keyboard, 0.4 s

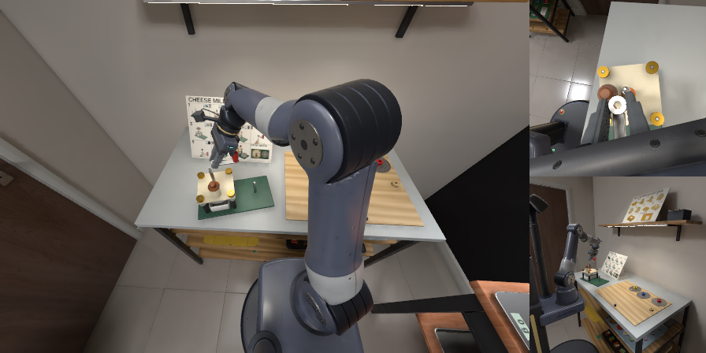R -169 434 406, -46 86 -20, -39 0 92, 23. Base. Camera 680, 0 78 62, 100 0 0

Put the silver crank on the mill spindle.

> a3 r1 w1 x22
